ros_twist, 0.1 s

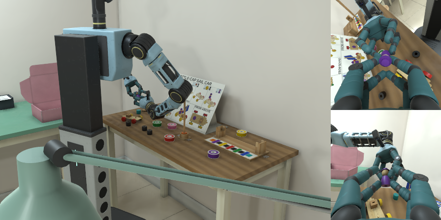R 397 36 181, 43 87 25, 87 -47 14, 28, tips 18 -22 131, 19 22 131, -19 16 128, -19 -17 129. L 425 66 168, -23 -68 -69, -58 67 -47, 8, tips 19 11 130, 19 -13 131, -19 -5 128, -19 6 128. Base. Camera -1201 -1148 719, 81 51 -30, 53 -85 0

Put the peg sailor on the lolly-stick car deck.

right_twist: {linear: {x: -0.067, y: -0.133, z: -0.038}, angular: {x: 0.00, y: 0.00, z: 0.00}}
right_gripper: {position: 0.028}
right_thumb: {thumb_x: 0.000, thumb_y: 0.000, thumb_z: 0.000}
right_index: {index_x: 0.000, index_y: 0.000, index_z: 0.000}
right_middle: {middle_x: 0.000, middle_y: 0.010, middle_z: 0.010}
right_ring: {ring_x: 0.000, ring_y: 0.000, ring_z: 0.000}
left_twist: {linear: {x: 0.000, y: 0.000, z: 0.000}, angular: {x: 0.00, y: 0.00, z: 0.00}}
left_gripper: {position: 0.000}
left_thumb: {thumb_x: 0.000, thumb_y: 0.000, thumb_z: 0.000}
left_index: {index_x: 0.000, index_y: 0.000, index_z: 0.000}
left_middle: {middle_x: 0.000, middle_y: 0.000, middle_z: 0.000}
left_ring: {ring_x: 0.000, ring_y: 0.000, ring_z: 0.000}
cmd_vel: {linear: {x: 0.000, y: 0.000}, angular: {z: 0.00}}
